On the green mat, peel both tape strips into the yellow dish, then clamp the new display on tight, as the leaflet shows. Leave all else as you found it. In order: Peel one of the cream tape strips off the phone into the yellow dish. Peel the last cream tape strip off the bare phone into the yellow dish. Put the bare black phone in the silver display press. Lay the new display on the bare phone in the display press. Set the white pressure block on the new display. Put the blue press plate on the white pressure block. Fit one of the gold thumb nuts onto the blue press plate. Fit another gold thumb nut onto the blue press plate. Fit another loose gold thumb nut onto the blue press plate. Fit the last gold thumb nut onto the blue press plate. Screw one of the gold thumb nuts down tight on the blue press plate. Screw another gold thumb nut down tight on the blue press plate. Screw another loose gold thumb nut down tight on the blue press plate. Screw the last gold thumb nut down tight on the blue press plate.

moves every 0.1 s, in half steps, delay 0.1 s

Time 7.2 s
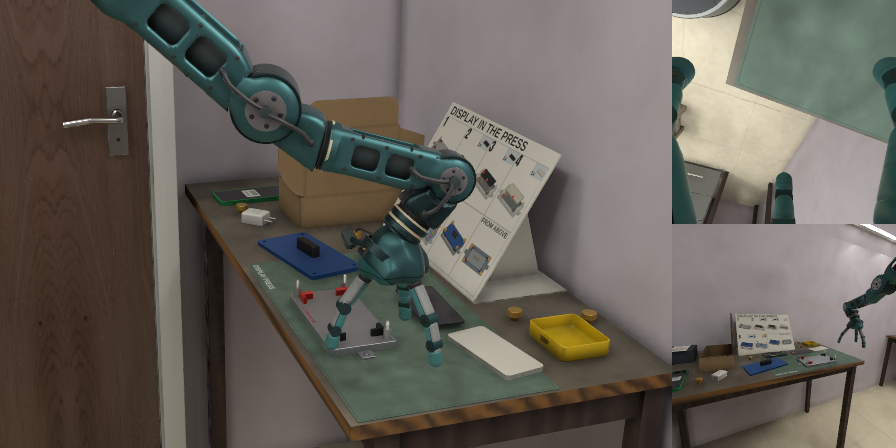C520 R527651570500600500598500522148t500416653i573542653m427542653e484568569

hold
R496506493500488500500t500506500i495497500m505497500
R490516481500468500500t500512500i490494500m510494500
R477528465502444499500t500511500i490494500m510494500
R467534450501422497500t500509500i491495500m509495500
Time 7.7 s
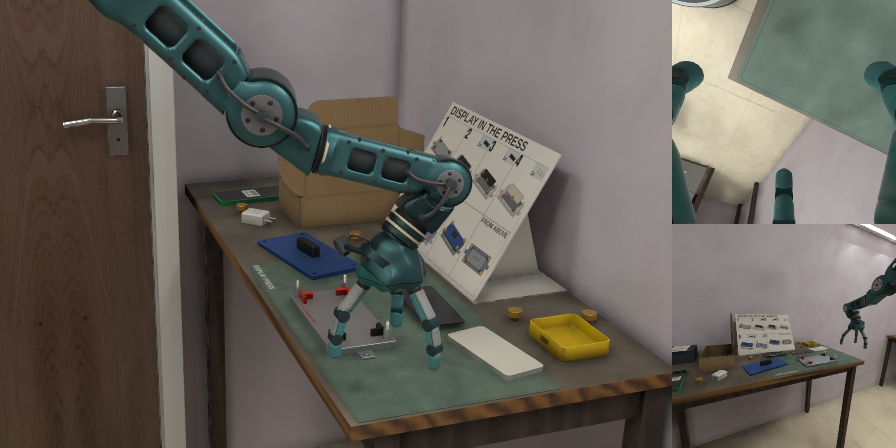C520 R526653567500600500593500537134t500425653i565538653m435538653e482570569

R450530443501414497500t500506500i491495500m509495500
R436514443498416496500t500505500i491495500m509495500
R424500443496424497500t500505500i491495500m509495500
R416488445497430499500t500507500i491495500m509495500
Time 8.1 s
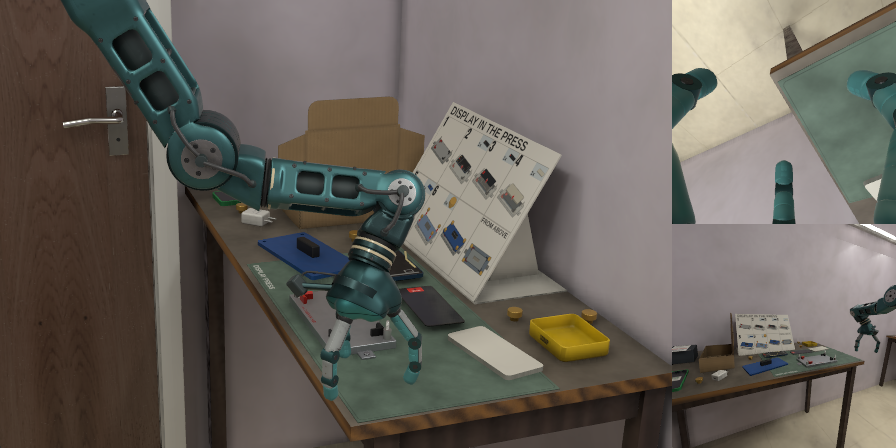C520 R513657554501600501551498586109t500434653i553531653m447531653e457587566

R416482447496440502500t500508500i491495500m509495500
R434484460496456502500t500508500i490494500m510494500
R460490476498474501500t500508500i490494500m510494500
R483498489500488500500t500508500i490494500m510494500
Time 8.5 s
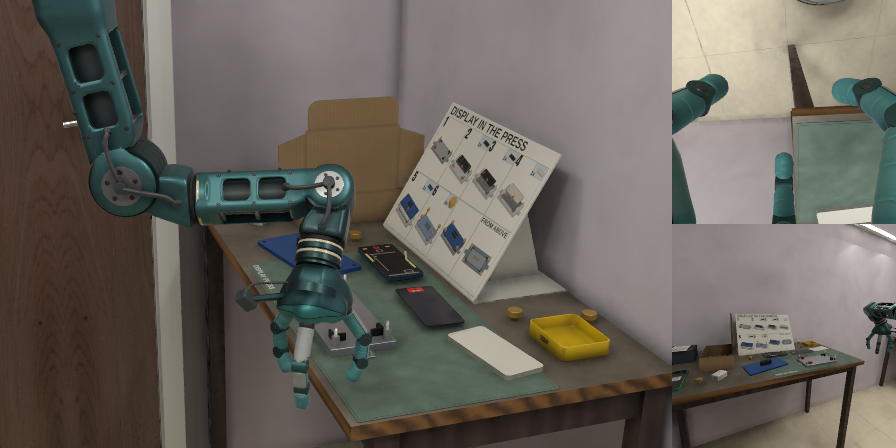C520 R500654546500600500521500598089t500443653i543525653m457525653e440593565

R496500497t500508500i489494500m511494500
Rt500509500i489494500m511494500
Rt500512500i489494500m511494500
Rt500512500i489493500m511493500
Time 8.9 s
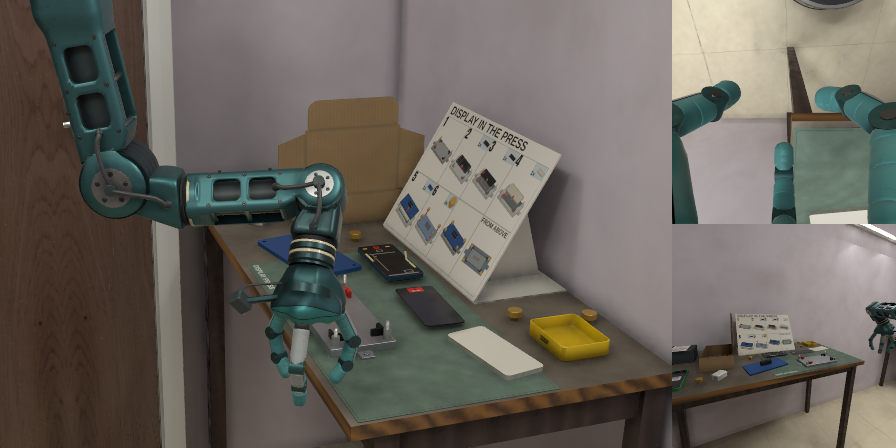C520 R499654545500600500519500598058t500455653i529517653m471517653e436593565

Rt500513500i489493500m511493500
Rt500513499i488493499m512493499
Rt500513499i494497499m506497499
Rt500513500i495497500m505497500 B500500501
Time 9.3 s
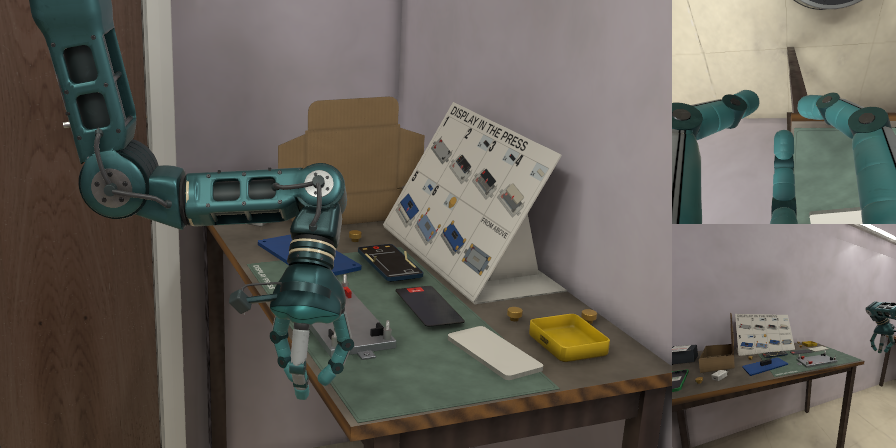C520 R499654545500600500519500598028t500472652i517510653m483510653e436593565

Rt500512500i496498500m504498500 B500500505
Rt500501499i495497498m505497498 B501500512
Rt500510495i483490491m517490491 B501500520
Rt500503500i499500500m501500500 B501500527
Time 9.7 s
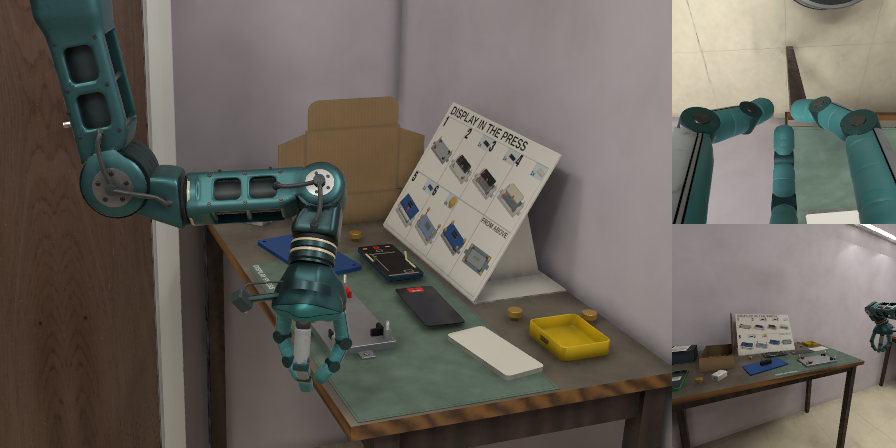C520 R500654548500600500516500599011t500481651i510506650m490506650e436593566

Rt500509497i493496496m507496496 B501500533
Rt500514493i484491489m516491489 B502500540
Rt500499502i505503503m495503503 B502500546
R501500502t500497502i501501501m499501501 B502500553
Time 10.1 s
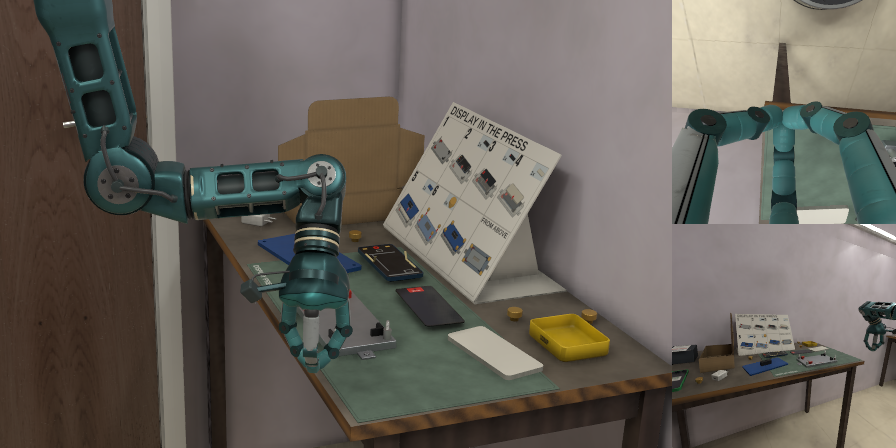C520 R501654559500600500505500600000t500491649i506504649m494504649e436593570

Rt500494504i507504504m493504504 B503500558
B503500563
B503500568
R498500501 B503500573
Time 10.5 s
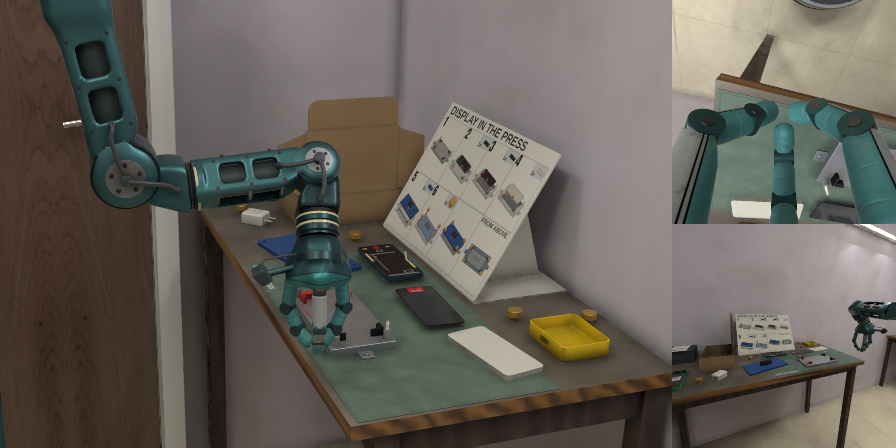C520 R501654578500600500487500599013t500485652i512507652m488507653e435593576

R498500501 B503500576
B503500580
B504500583
B504500585
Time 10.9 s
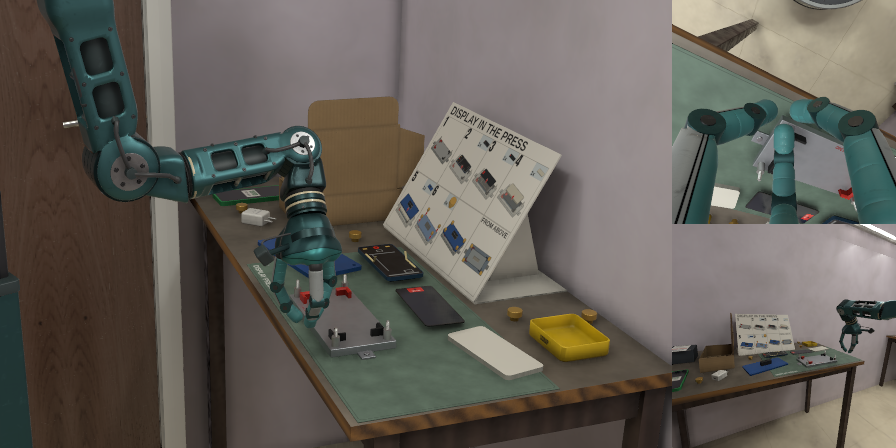C520 R495654600500600500464500593013t500485653i513507653m487507653e432593583

B504500586
B504500588
B504500589
B504500589
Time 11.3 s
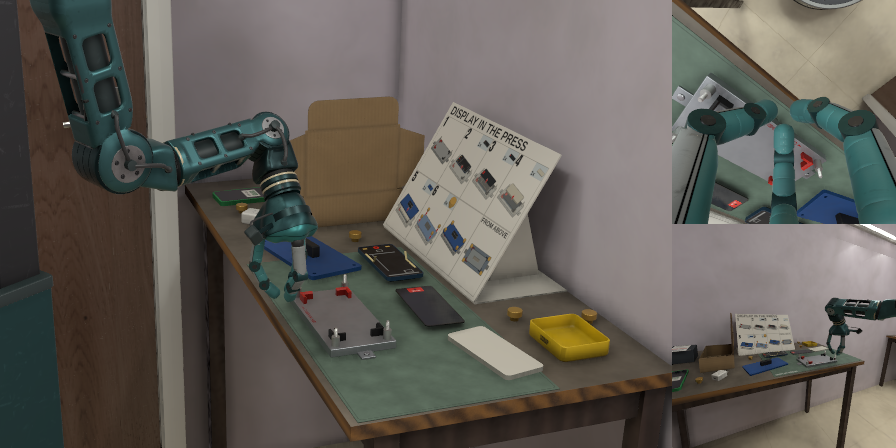C520 R486654620500600500445500583014t500485653i513507653m487507653e429593589

B504500587
B504500586
B504500585
B504500582
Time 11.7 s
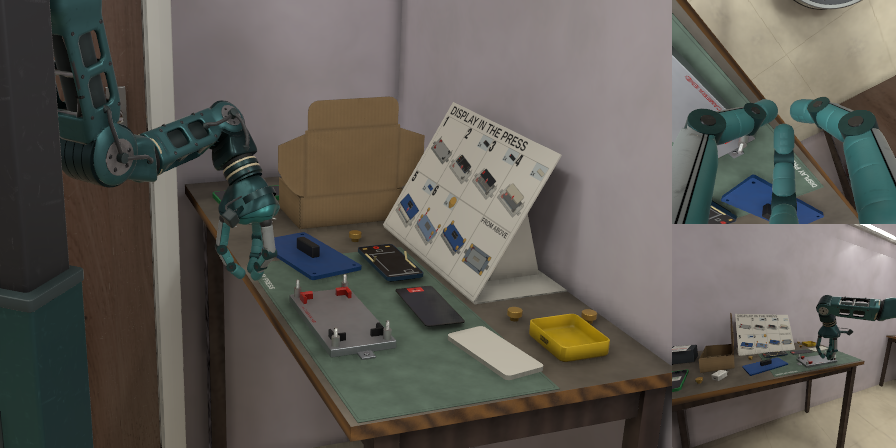C520 R468654642500600500424500564014t500485653i513507653m487507653e421593596

B504500580
B503500575
B503500571
B503500566
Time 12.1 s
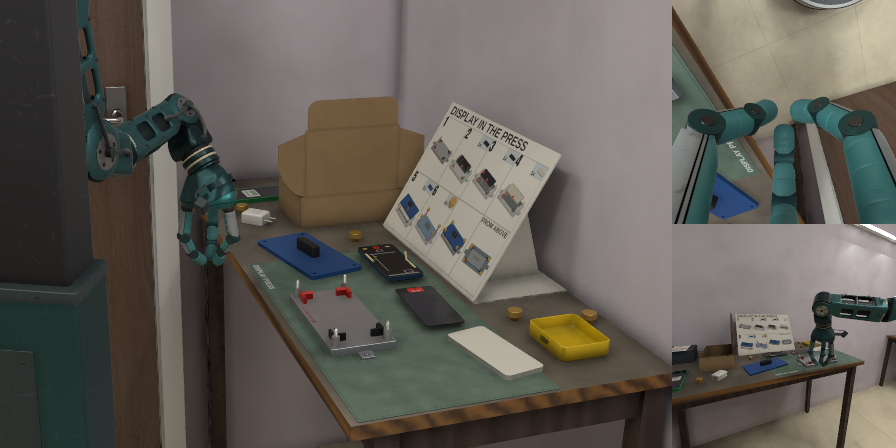C520 R450654654500600500411500546014t500485653i513508653m487507653e414593600

B503500561
B503500556
B502500550
R502500499 B502500543
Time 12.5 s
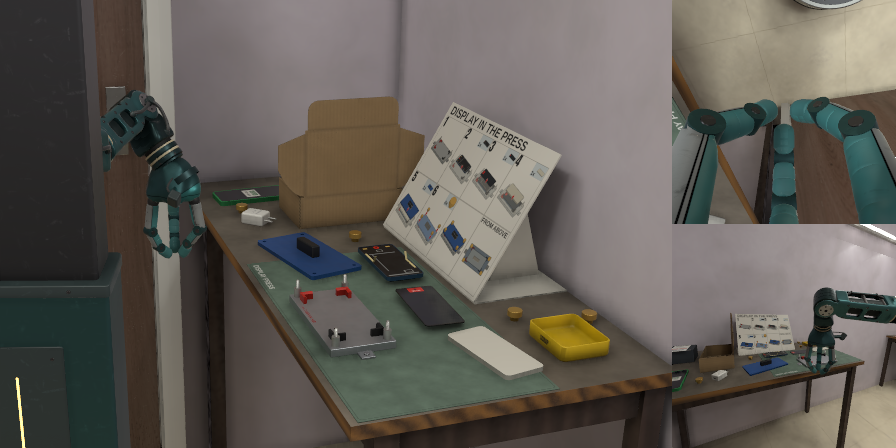C520 R435654661500600500405500531014t500485653i513508653m487508653e408593601

B502500537
B502500530
B501500524
B501500516
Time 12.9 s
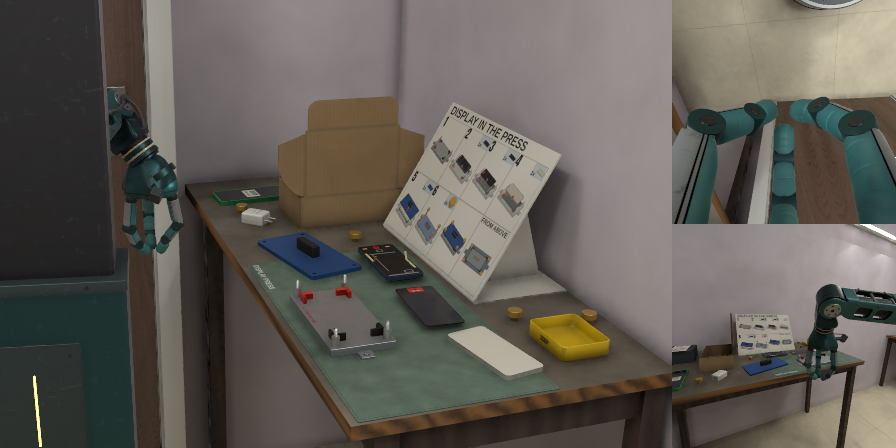C520 R426654664500600500402500522014t500485653i513508653m487508653e405593602

R502500499 B500500509
hold
hold
hold
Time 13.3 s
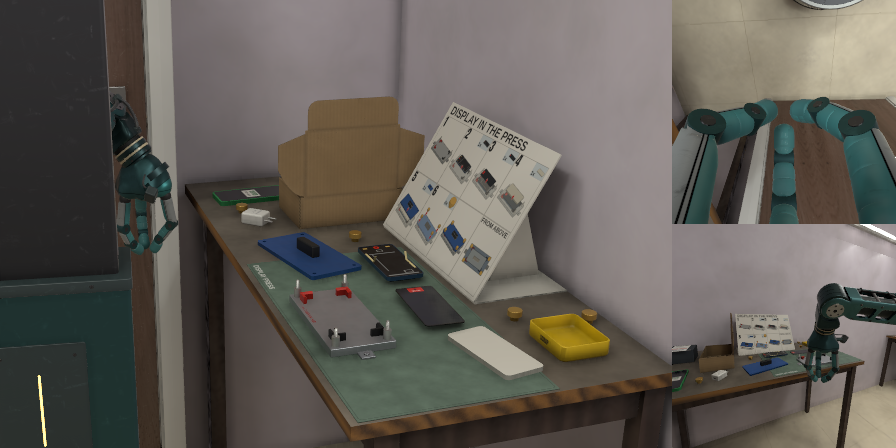C520 R424654664500600500402500520014t500485653i513508653m487507653e404593602

hold
hold
B501500498
B505500493
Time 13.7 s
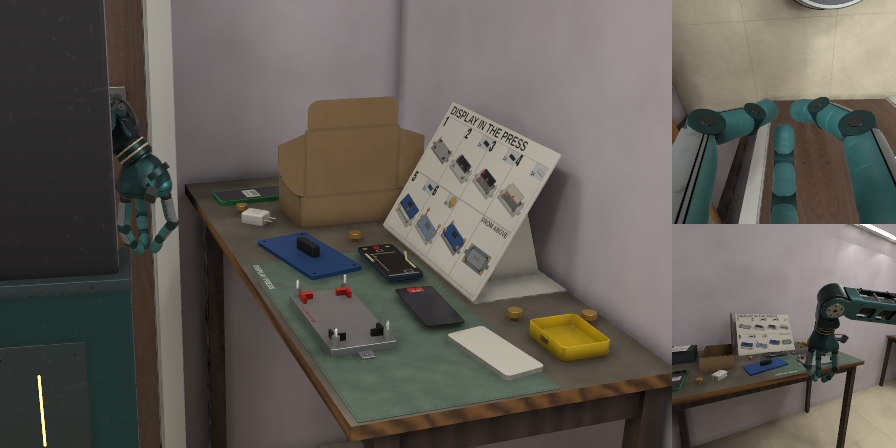C520 R425654664500600500402500520014t500485653i513508653m487508653e404593602

B512500483
B519500473
B525499463
R501502506 B531499455
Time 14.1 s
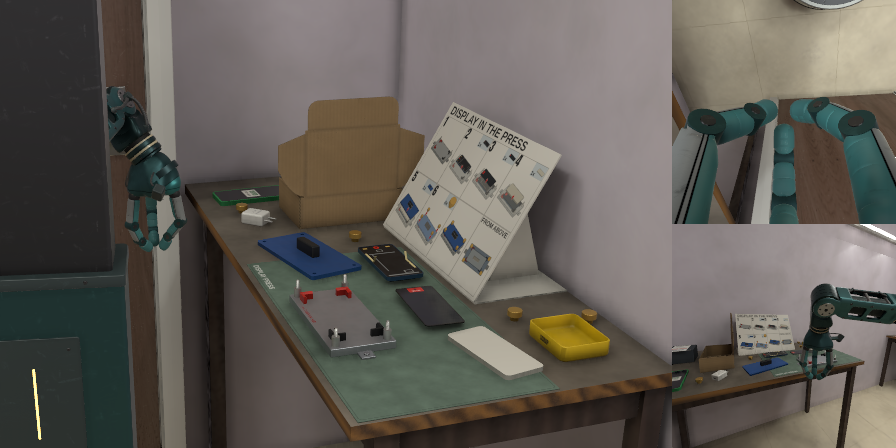C520 R430654669500600500404500527014t500485653i513508653m487507653e406593609

B537498447
R503500501 B542498439
B546497432
B550497428
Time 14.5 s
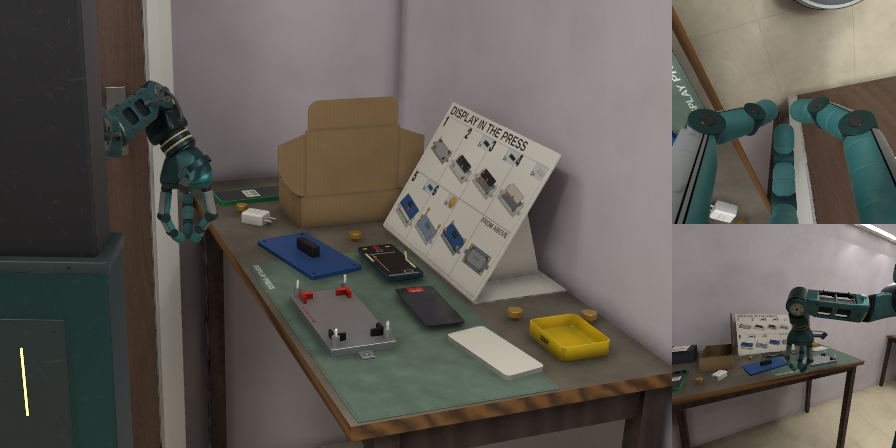C520 R446654680500600500410500544014t500485653i513508653m487507653e411593625

B553496423
B555496419
B556496417
B557495417
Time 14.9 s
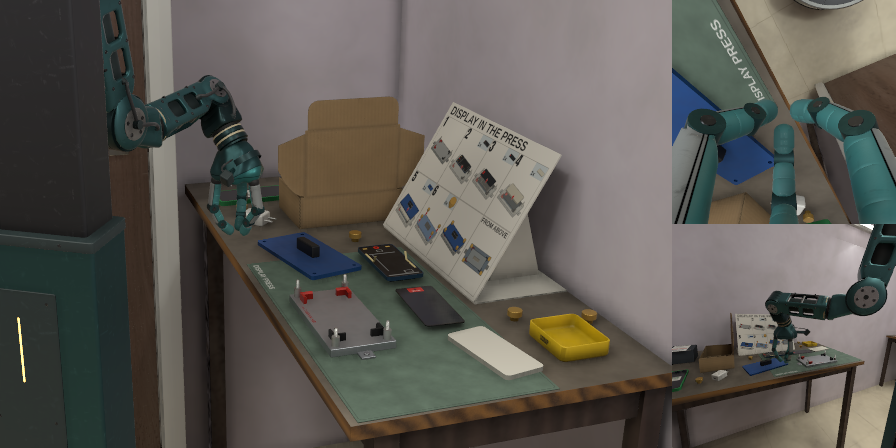C520 R469654692500600500423500563014t500485653i513508653m487508653e422593646

B556495416
B556495418
B554496423
B551496427
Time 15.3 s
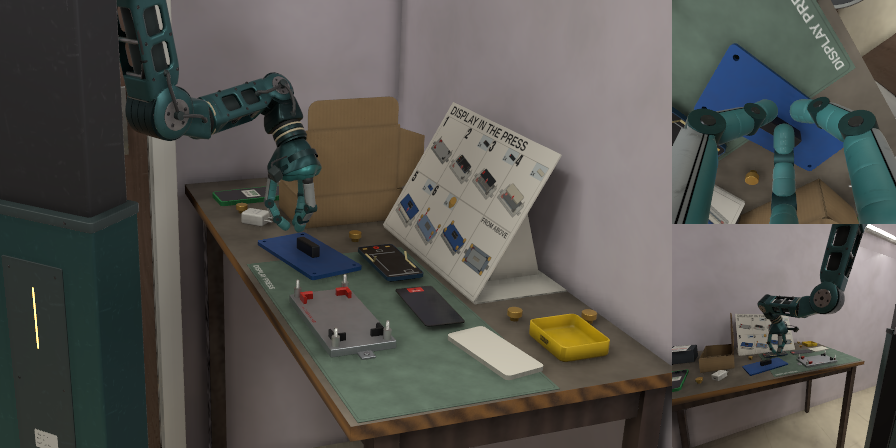C520 R495654697500600500440500580014t500485653i513508653m487508653e438593664

B548496430
B544497436
B539497444
B533498451
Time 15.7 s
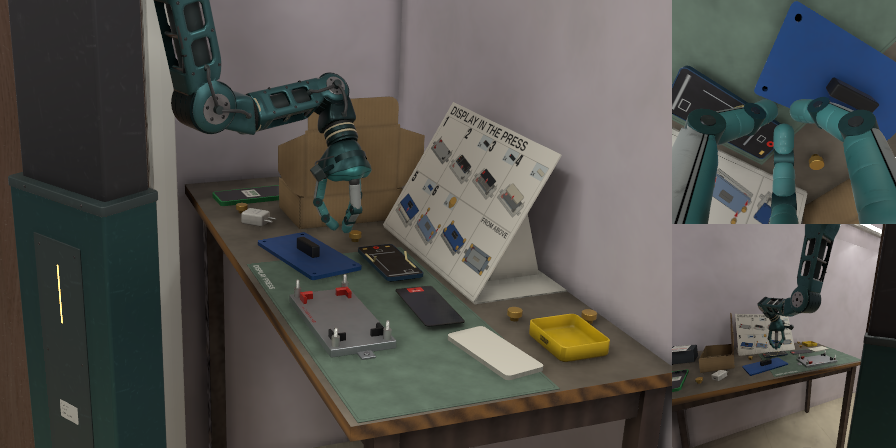C520 R516654696500600500457500590014t500485653i513508653m487508653e454593675

B528498460
B522499470
B515499479
R497500499 B508499488
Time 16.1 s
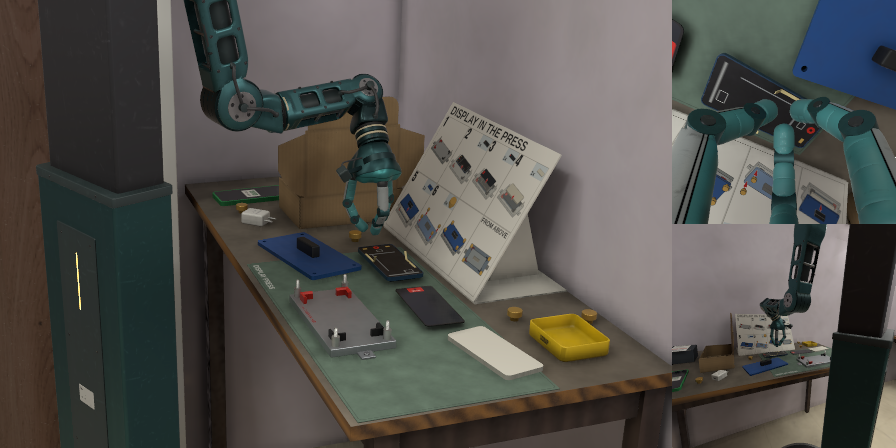C520 R527654695500600500465500594014t500485653i513508653m487508653e462593679

R496498500
hold
hold
R500500500
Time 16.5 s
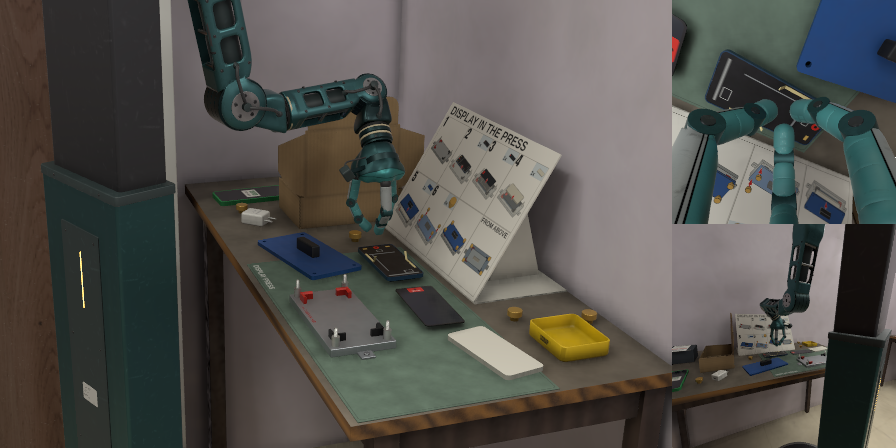C520 R527654695500600500466500594014t500485653i513508653m487508653e463593680

hold
hold
hold
hold
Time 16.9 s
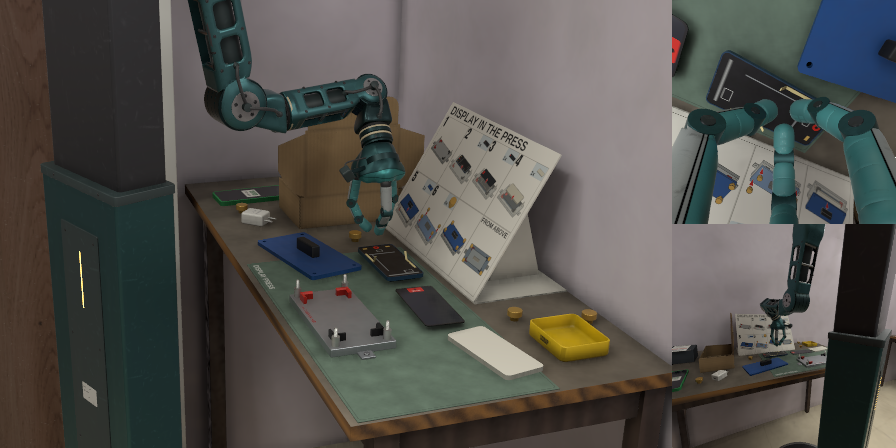C520 R527654695500600500466500594014t500485653i513508653m487508653e463593680

hold
R499522498 B500500500
R501544497
R501552497
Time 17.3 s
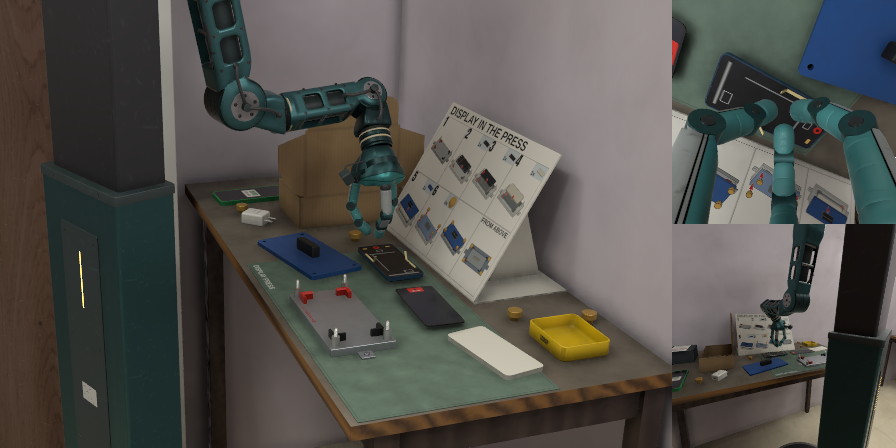C520 R527659694500600500466500594014t500485653i513508653m487508653e463593680

R502548499
R500538500
R500528500
R500522500
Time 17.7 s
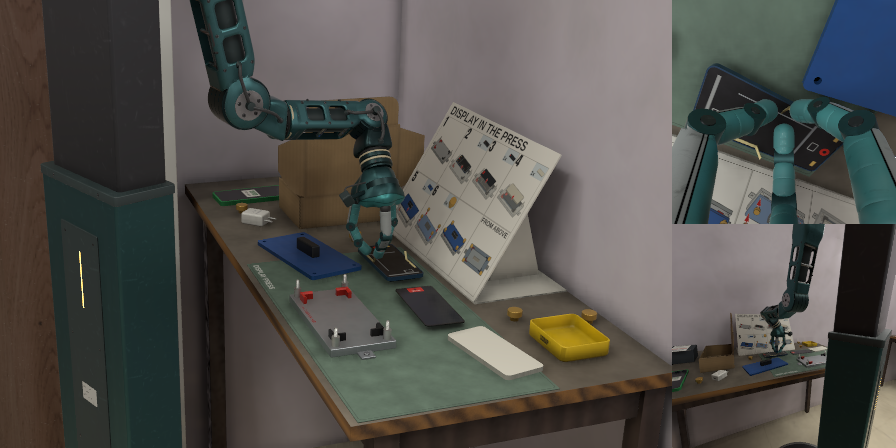C520 R527667694500600500466500594014t500485653i513508653m487508653e465593681

R500518500
R500510500
R500504500
hold
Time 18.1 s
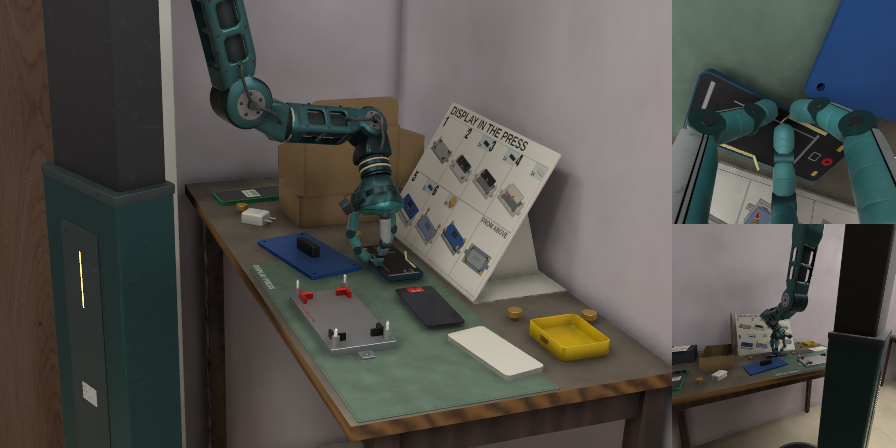C520 R527670694500600500466500594013t500485653i513508653m487508653e466593681

hold
Rt500505500i495497500m505497500
hold
Rt500505500i495497500m505497500
Rt500505500i495497500m505497500
Rt500505500i495497499m501499499
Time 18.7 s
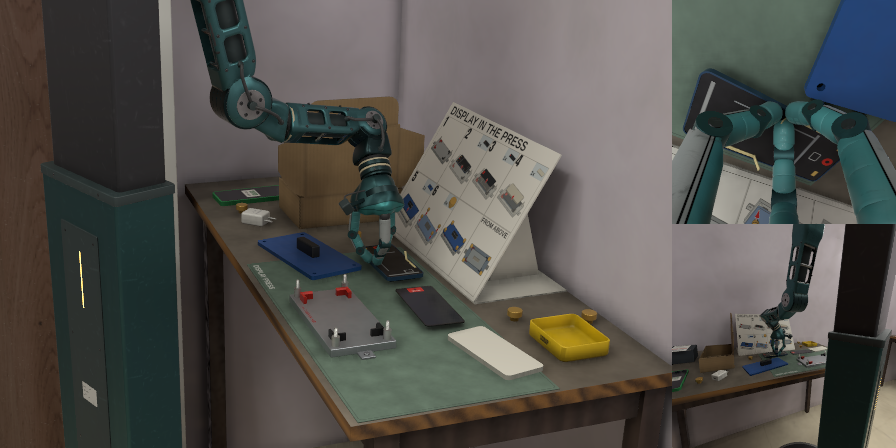C520 R527670694500600500466500594004t500490653i508505653m491505653e465593681

Ri498499499m503498499
Rt500503498i494496496m507496496
Rt500503497i493496495m509495495
hold
Rm508496496
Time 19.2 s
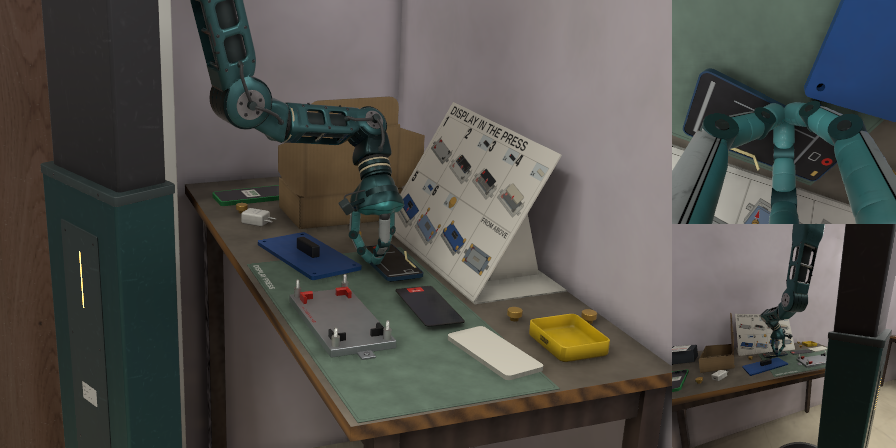C520 R527670694500600500466500594001t500492652i507504653m492505653e465593681

hold
hold
R499494503
R498490505
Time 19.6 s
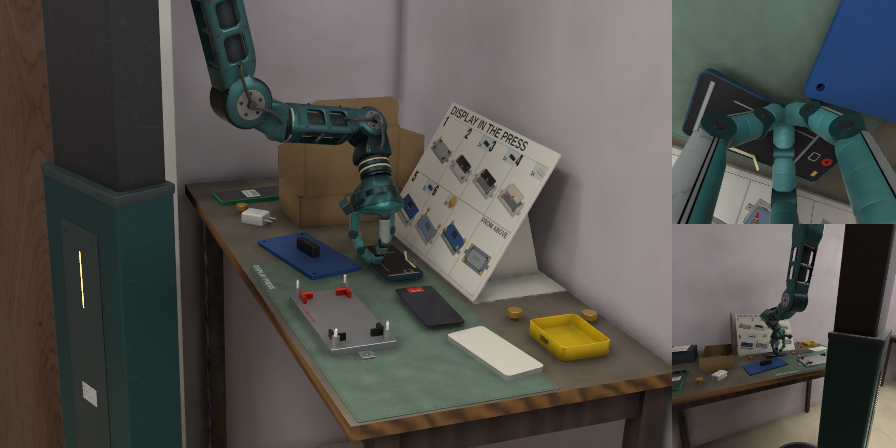C520 R527670694500600500466500594001t500492652i507504653m492505653e465593681

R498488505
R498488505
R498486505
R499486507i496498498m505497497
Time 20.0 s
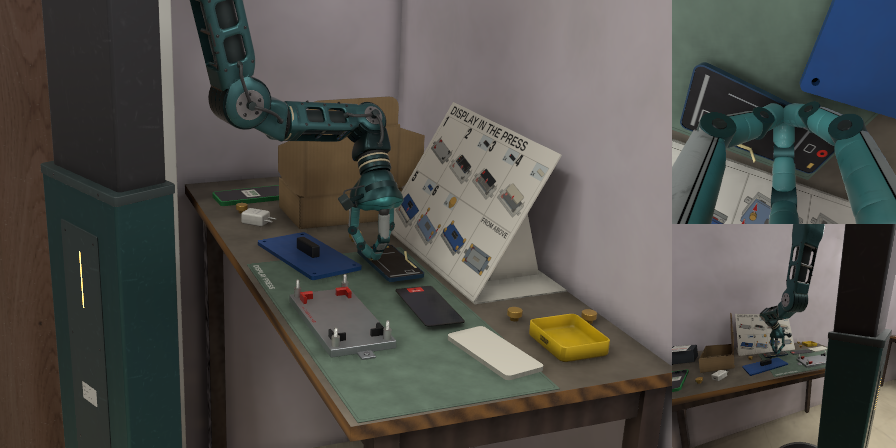C520 R527667695500600500466500594000t500491652i506503652m494504652e465593681

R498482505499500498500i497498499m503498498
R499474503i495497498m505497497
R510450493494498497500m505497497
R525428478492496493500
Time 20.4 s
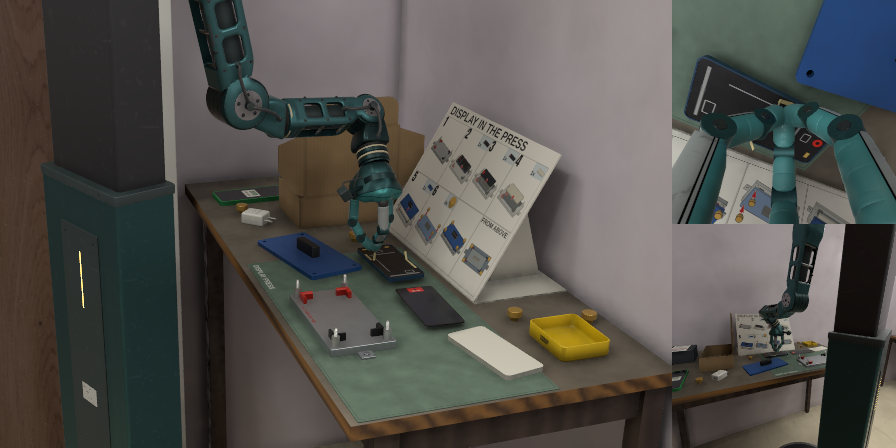C520 R527662696501600500466501594000t500493651i506504652m494504652e464593680

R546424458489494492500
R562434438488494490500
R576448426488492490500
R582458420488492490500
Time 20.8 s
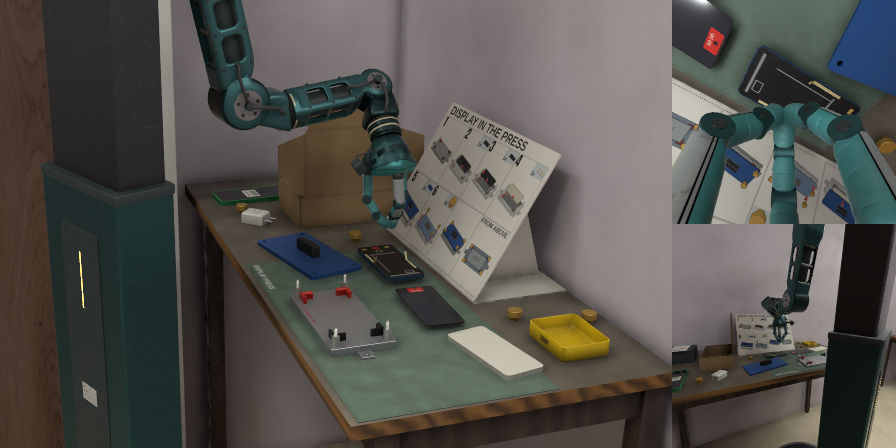C520 R537647686508599492463510592000t500492652i506504653m493504653e467592680

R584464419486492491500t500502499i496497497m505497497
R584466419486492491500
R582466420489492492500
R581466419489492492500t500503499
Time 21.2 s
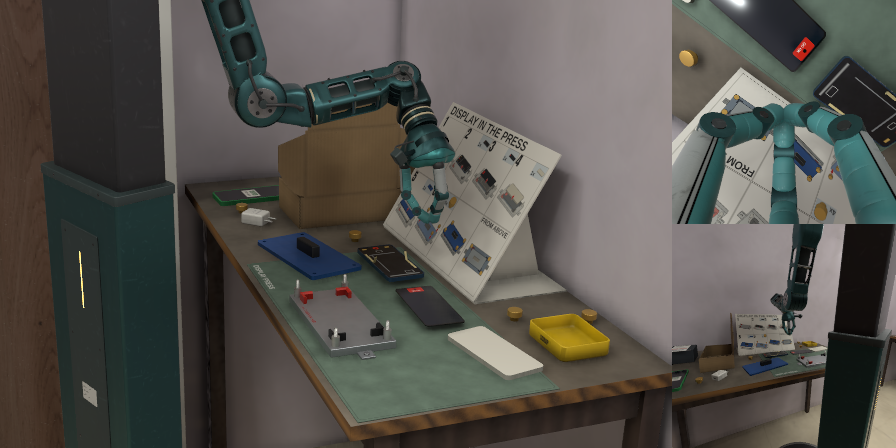C520 R553640671513598485458519589000t500492652i507504652m493504653e474591679

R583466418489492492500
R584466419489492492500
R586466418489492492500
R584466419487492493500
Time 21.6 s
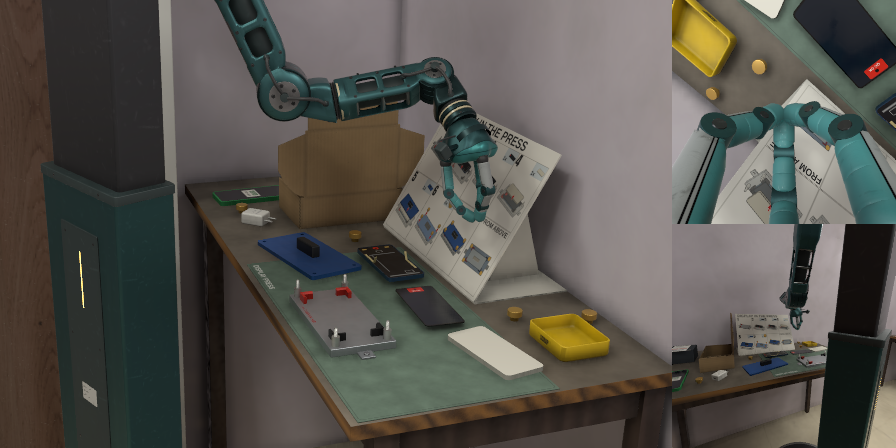C520 R572632652519596479454528584000t500492652i507504652m493504653e489585675

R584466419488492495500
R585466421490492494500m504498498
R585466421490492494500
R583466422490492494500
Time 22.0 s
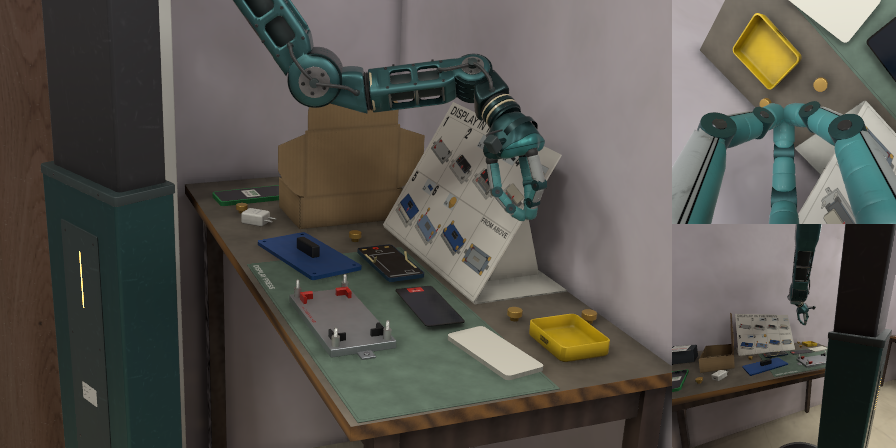C520 R588626637523594473451535580000t500492652i507504652m493504653e500579670

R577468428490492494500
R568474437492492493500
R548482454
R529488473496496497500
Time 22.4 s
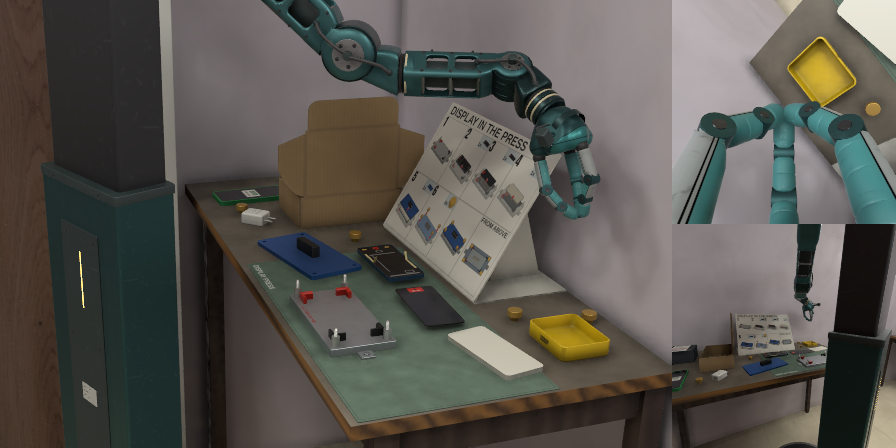C520 R604620621527591468448542574000t500492652i507504652m493504653e514566663

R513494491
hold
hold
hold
